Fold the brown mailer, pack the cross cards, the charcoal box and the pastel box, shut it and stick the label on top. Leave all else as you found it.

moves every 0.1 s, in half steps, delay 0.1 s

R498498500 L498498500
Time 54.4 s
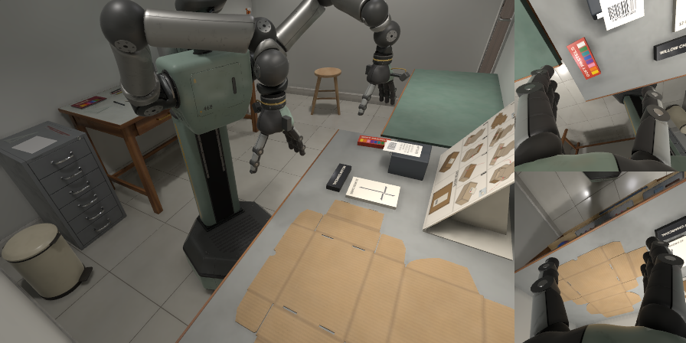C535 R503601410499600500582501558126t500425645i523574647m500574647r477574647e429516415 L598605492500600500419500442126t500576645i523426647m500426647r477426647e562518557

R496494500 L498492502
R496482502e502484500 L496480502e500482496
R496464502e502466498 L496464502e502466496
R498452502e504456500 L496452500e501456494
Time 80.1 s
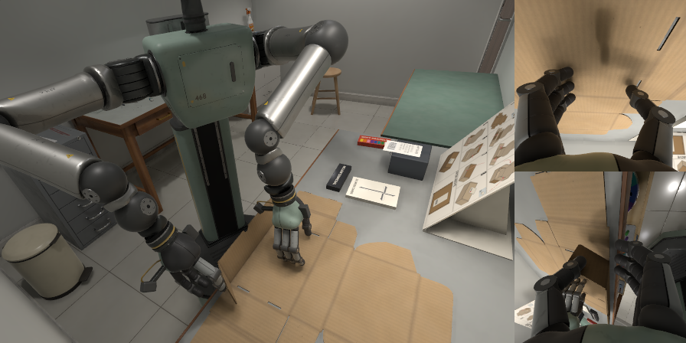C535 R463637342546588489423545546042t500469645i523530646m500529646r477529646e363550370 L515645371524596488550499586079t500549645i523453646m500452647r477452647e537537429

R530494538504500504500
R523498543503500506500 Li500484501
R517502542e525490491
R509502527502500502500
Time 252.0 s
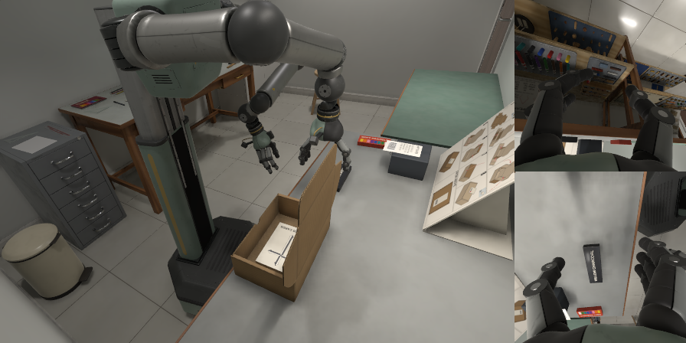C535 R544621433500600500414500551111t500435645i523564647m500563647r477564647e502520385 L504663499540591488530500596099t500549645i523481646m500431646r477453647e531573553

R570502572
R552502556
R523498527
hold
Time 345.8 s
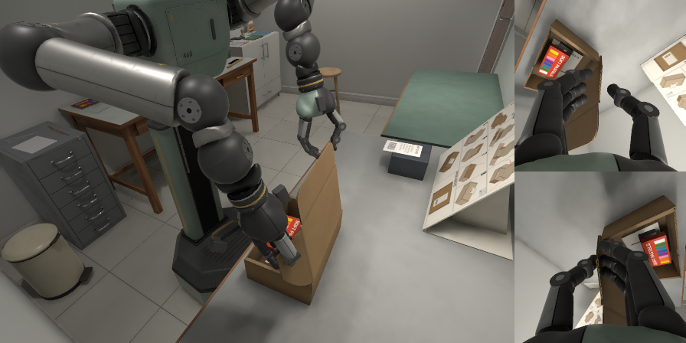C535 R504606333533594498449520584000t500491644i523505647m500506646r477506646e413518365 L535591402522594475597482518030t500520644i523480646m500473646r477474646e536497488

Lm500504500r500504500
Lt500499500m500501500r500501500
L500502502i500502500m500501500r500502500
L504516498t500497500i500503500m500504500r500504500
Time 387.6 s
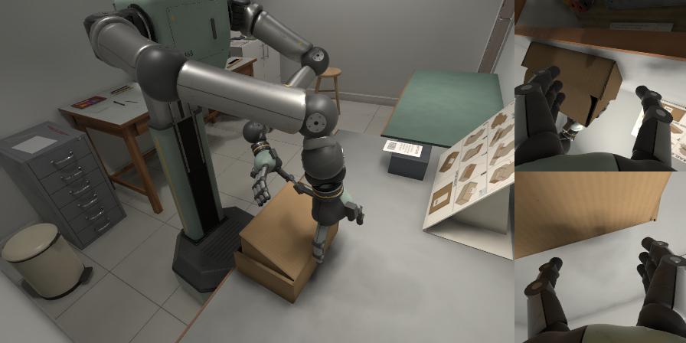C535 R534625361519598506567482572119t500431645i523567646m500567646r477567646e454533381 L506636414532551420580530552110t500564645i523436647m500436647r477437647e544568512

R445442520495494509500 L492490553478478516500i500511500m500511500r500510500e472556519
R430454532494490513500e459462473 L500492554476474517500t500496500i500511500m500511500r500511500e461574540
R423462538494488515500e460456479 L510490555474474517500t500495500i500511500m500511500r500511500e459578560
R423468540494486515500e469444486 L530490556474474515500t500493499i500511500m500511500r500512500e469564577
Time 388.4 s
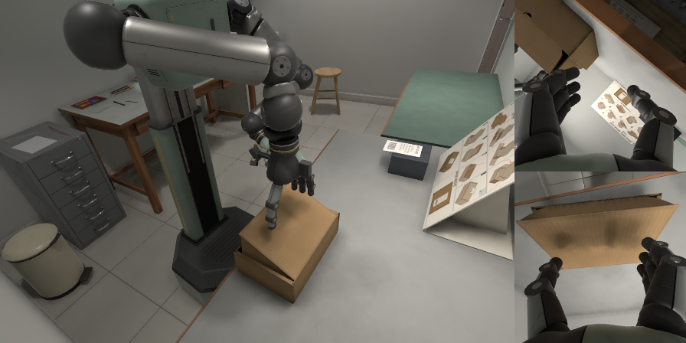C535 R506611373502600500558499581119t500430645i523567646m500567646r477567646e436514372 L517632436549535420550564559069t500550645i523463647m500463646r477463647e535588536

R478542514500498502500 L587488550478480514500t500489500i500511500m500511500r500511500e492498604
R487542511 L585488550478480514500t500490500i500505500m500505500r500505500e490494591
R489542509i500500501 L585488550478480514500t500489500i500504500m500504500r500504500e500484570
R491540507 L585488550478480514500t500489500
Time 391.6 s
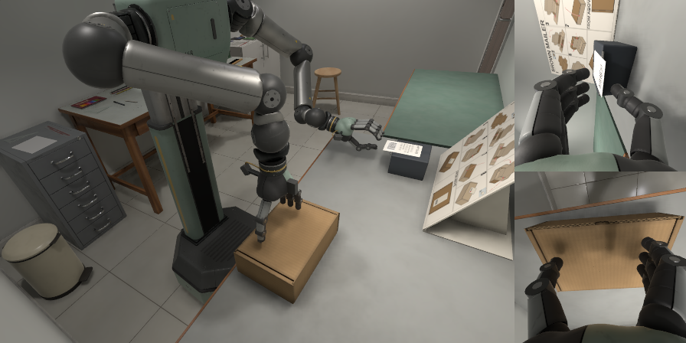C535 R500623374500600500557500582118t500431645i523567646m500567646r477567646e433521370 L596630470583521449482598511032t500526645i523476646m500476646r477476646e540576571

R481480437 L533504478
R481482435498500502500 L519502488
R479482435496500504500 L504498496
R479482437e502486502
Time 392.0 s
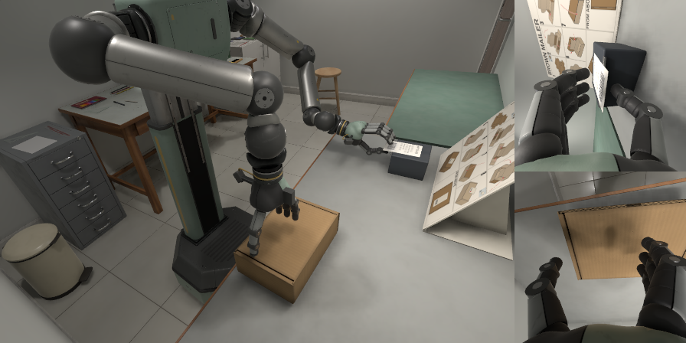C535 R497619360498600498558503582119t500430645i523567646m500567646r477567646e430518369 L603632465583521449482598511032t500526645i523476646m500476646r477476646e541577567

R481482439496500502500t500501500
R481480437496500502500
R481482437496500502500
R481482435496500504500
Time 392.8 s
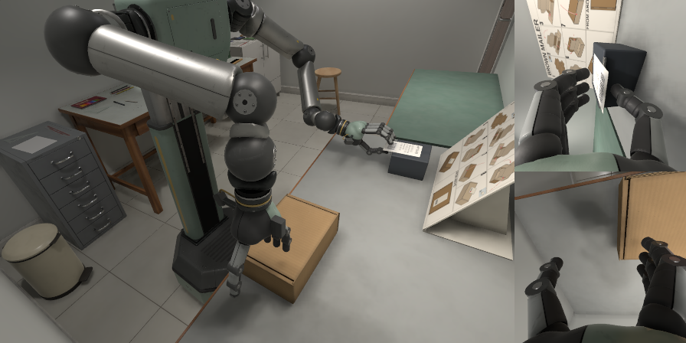C535 R490612335495600494558508581118t500431645i523567646m500567646r477567646e430515369 L603632465583521449482598511032t500526645i523476646m500476646r477476646e542576567

hold
hold
hold
L500500502
R500500502
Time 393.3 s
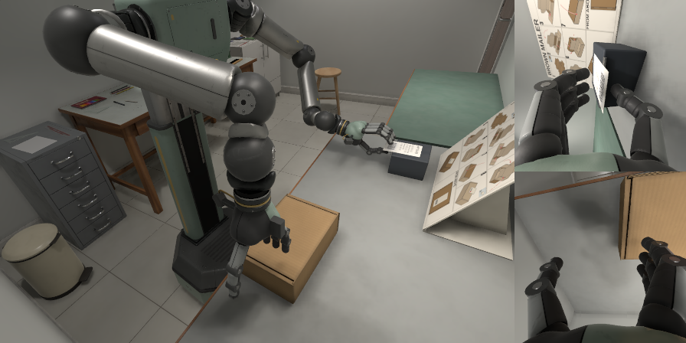C535 R489612334495600493558509581118t500431645i523567646m500567646r477567646e430515369 L603632465583521449482598511032t500526645i523476646m500476646r477476646e542576567

hold
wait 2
Lt500497500i500503500m500503500r500503500
Lt500495500i500505500m500504500r500505500
hold
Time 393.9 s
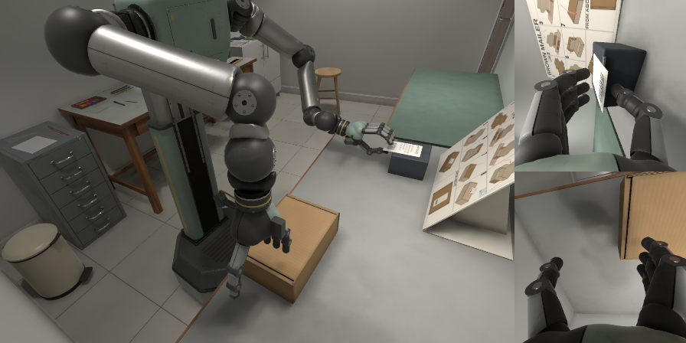C535 R490612334495600493558509581118t500431645i523567646m500567646r477567646e430515369 L603632465583521449482598511030t500525645i523477647m500477646r477477646e542576567

Lt500495500i500505500m500504500r500505500
Lt500496500i500505500m500504500r500505500
Lt500496500i500505500m500504500r500505500
Lt500496500i500505500m500504500r500505500
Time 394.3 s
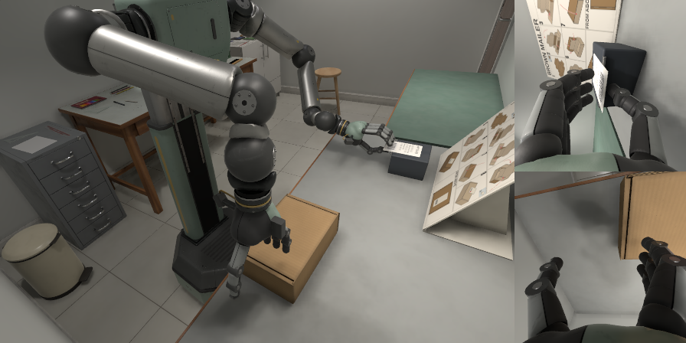C535 R490612334495600493558509581118t500431645i523567646m500567646r477567646e430515369 L603632465583521449482598511020t500519645i523483647m500481646r477483646e542576567

Lt500496500i500505500m500504500r500505500
Lt500496500i500505500m500504500r500505500
Lt500496500i500505500m500504500r500505500
Lt500496500i500505500m500504500r500505500
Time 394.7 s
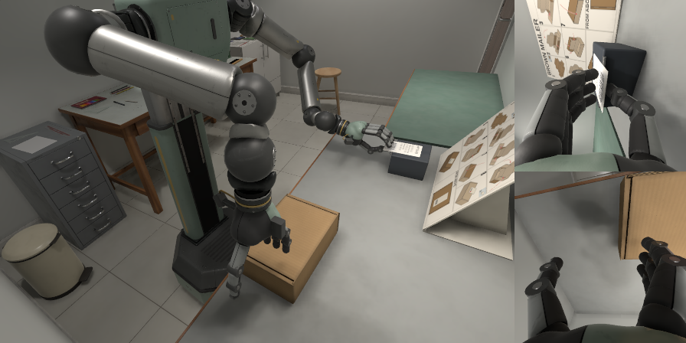C535 R490612334495600493558509581118t500431645i523567646m500567646r477567646e430515369 L603632465583521449482598511011t500515645i523489647m500486646r477489647e542576567

Lt500496500i500505500m500504500r500505500
Lt500496500i500505500m500504500r500505500
Lt500496500m500504500
Lt500496500m500504500
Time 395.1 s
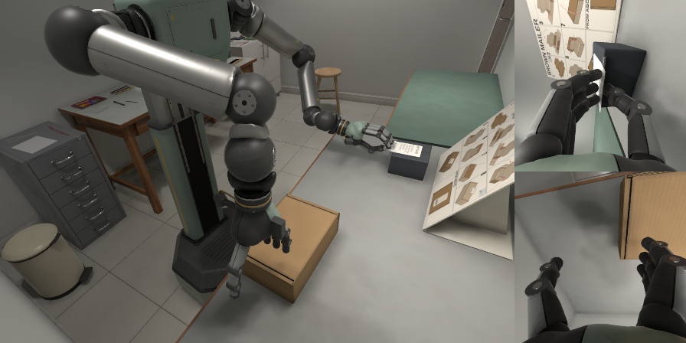C535 R490612334495600493558509581118t500431645i523567646m500567646r477567646e430515369 L603632465583521449482598511003t500511645i523494647m500490646r477494647e542576567

Lt500495500i500501499m500504500r500501499
Lt500496498i500504498m500501499r500504498
Lt500487493i500509496m500505497r500509496
Lt500479488i500514494m500510495r500514494
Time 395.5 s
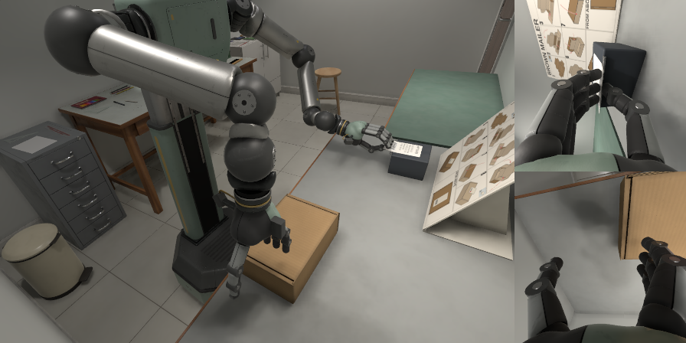C535 R490612334495600493558509581118t500431645i523567646m500567646r477567646e430515369 L603632465583521449482598511000t500510645i523494647m500493646r477494647e542576567

L498498502t500476486i500516493m500511495r500515493
L498490502498500498500r500515493
L500478500496500496500
L502468500495500491500t500479487i500511494m500511495
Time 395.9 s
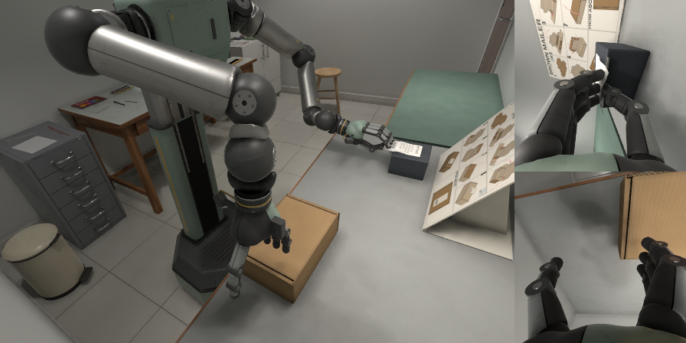C535 R490612334495600493558509581118t500431645i523567646m500567646r477567646e430515369 L603630465584519449483598510000t500506643i523499645m500494645r477497646e542576567

L506460497493500489500t500481488i500506497m500514494
L509454495493500489500t500483489i500502499m500516493r500508496
L509444495493500489500m500518492r500505498
L504438498e514480504
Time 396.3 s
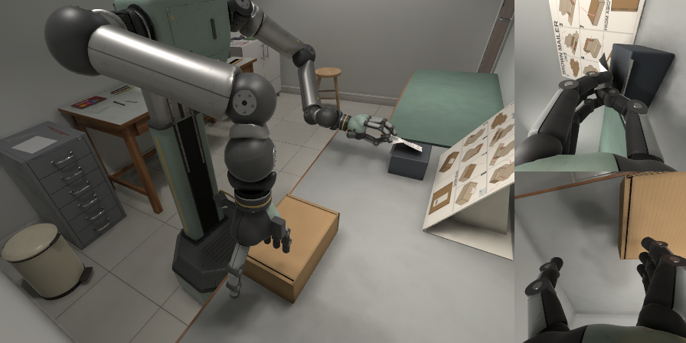C535 R490612334495600493558509581118t500431645i523567646m500567646r477567646e430515369 L605621464585511448490599506000t500503642i523508641m500491646r477503643e542576567

L500432500500500500500e519466514
L500444502t500483490i500502499m500520490
L500472502
L498494500
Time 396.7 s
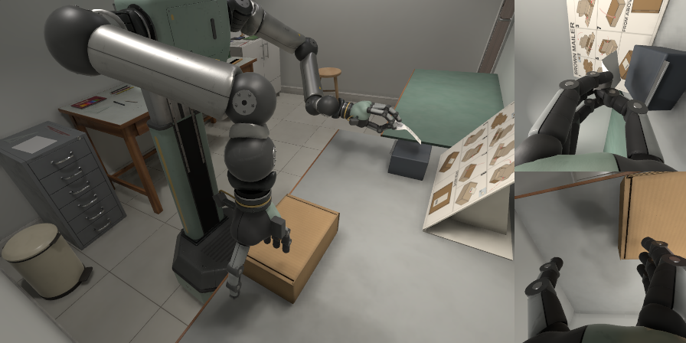C535 R490612334495600493558509581118t500431645i523567646m500567646r477567646e430515369 L605609464585510448491599505000t500503642i523509641m500491647r477503644e545570570

Lm500521490
hold
Lm500522489r500502499
R500498504 L498498502t500489494i500497502m500520491r500499501
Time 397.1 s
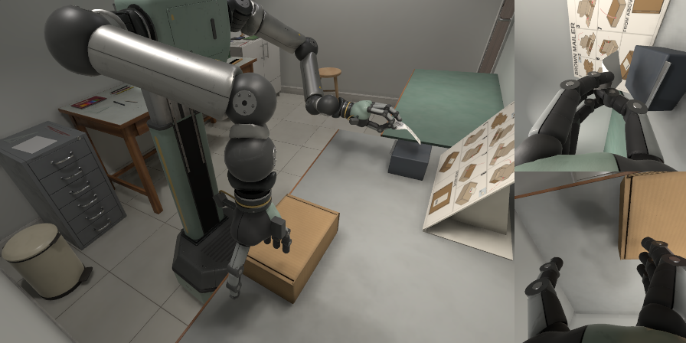C535 R490612334495600493558509581118t500431645i523567646m500567646r477567646e430515369 L605609464585510448491599505000t500503642i523509640m500491647r477503644e545570570

R499498506 Lt500491495m500519491r500498501 B500498500
R501498508 Li500497502r500498501 B500496500
R501498508 B500495500
R503498508 B501495500
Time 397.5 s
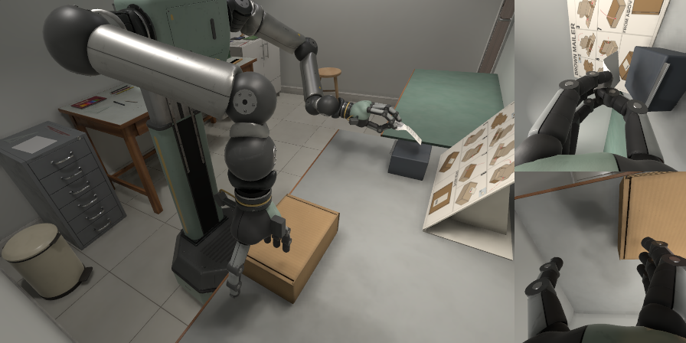C535 R490612335495600493558509581118t500431645i523567646m500567646r477567646e430515369 L605609463585510448491599505000t500503642i523507642m500491647r477502645e544570570

R505498513 B501494500
R506500515 B501493500
R506500517 B501491500
R506498519 B501490500
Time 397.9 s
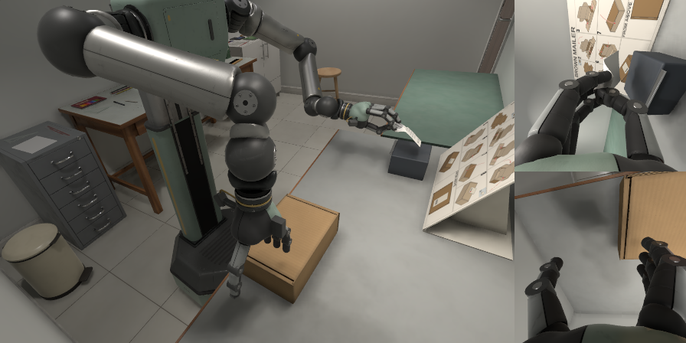C535 R490612335495600493558509581118t500431645i523567646m500567646r477567646e429515367 L603609461585510448491599505000t500503642i523506642m500491647r477502645e543570567

R508498519 B501490500
R510498521 B502489500
R511498523 Lt500491496m500520490 B502488500
R512498521 B502487500
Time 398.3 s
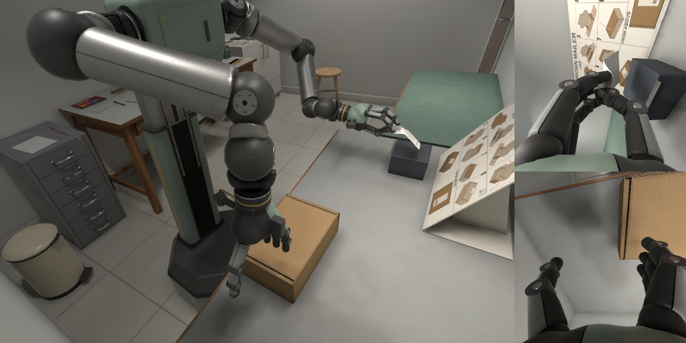C535 R490612335495600493558509581118t500431645i523567646m500567646r477567646e428515363 L601609457585510448491599505000t500503642i523506642m500491647r477502645e541570563

R511500523 B502487500
R511498525 B502486500
R511498525 B502486500
R515498528e517496508 B502485500
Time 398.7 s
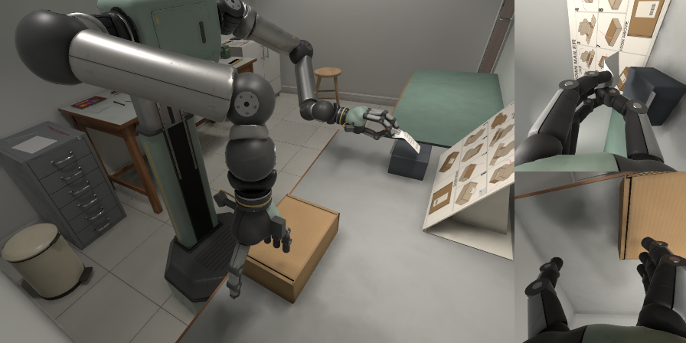C535 R490612334495600493558509581118t500431645i523567646m500567646r477567646e427515359 L598609451585510448491599505000t500504643i523506642m500491647r477501645e538570558

R515498530 B502484500
R515498530 B502483499
R513498528 Lt500490495m500521489r500499501 B502484499
R515500530 B502483500
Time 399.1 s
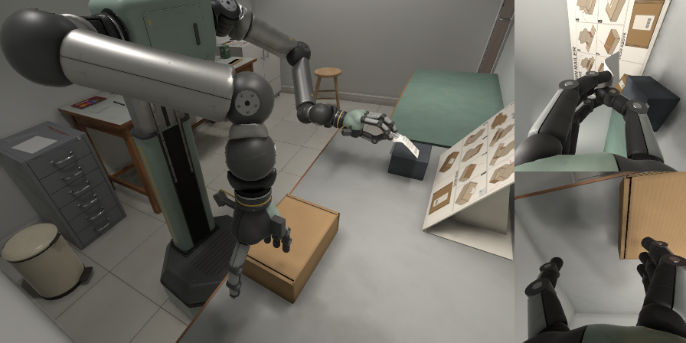C535 R490612334495600492558509581118t500431645i523567646m500567646r477567646e426514354 L594609445585510448491599505000t500504643i523506642m500491647r477501645e534570552

R514498532 B502483500
R516498532 B502483500
R515498530 B502483500
R516498532 B503483500
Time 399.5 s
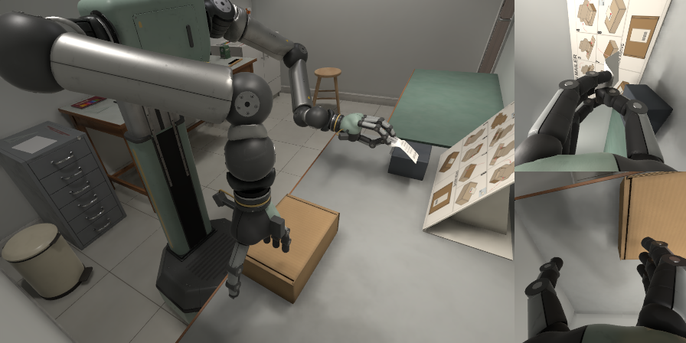C535 R490612334495600493558509581118t500431645i523567646m500567646r477567646e425515349 L590609439585510448491599505000t500504643i523506642m500491646r477501645e531570546

R515498530 B503483500
R513500528 B502483500
R515498530 B502483500
R515498530 B502483500
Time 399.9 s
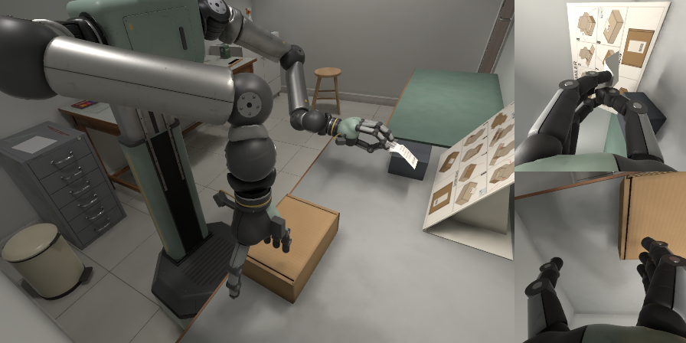C535 R490612334495600492558509581118t500431645i523567646m500567646r477567646e424515344 L587610432585510448491599505000t500504643i523506642m500491646r477501645e527570540

R515498530 B502484500
R513500528 B502485500
R513498528e521500512 B502485499
R513498528e522494515 B502485499
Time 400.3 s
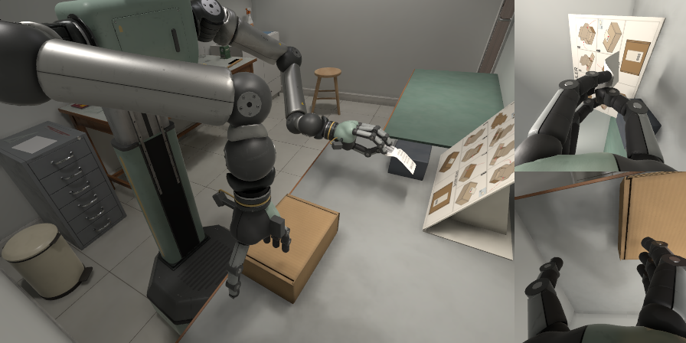C535 R489612334495600492558509581118t500431645i523567646m500567646r477567646e424515340 L583609427585510448491599505000t500504643i523506642m500491646r477501645e523570534

R511498525e519498512 B502486500
R511498523 B502487500
R510498521 B502488500
R510498521 B502488500
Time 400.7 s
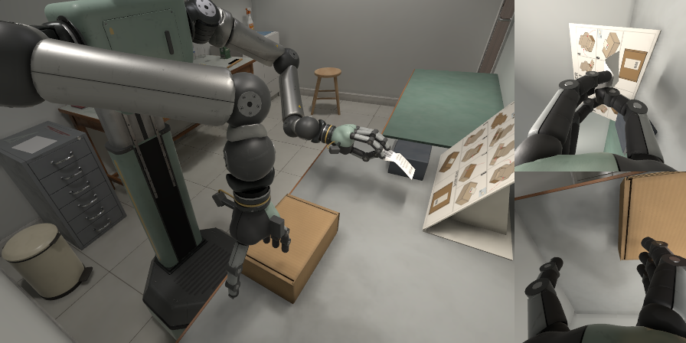C535 R489612334495600492558509581118t500431645i523567646m500567646r477567646e424515337 L580609421585510448491599505000t500504643i523506642m500491646r477501645e520570528

R508500521 B502489500
R506500517 Lt500491496m500522488 B501490500
R506498517 B501491500
R506498515 B501492500
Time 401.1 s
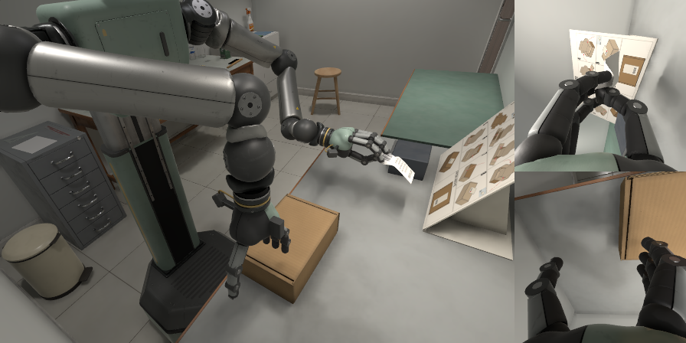C535 R489612334495600492558509581118t500431645i523567646m500567646r477567646e424515334 L578609417585510448491599505000t500504643i523506642m500492646r477501645e518570524

R505498513 B501493500
R505498511 B501494500
R503498510 B501495500
R501498508 B500496500
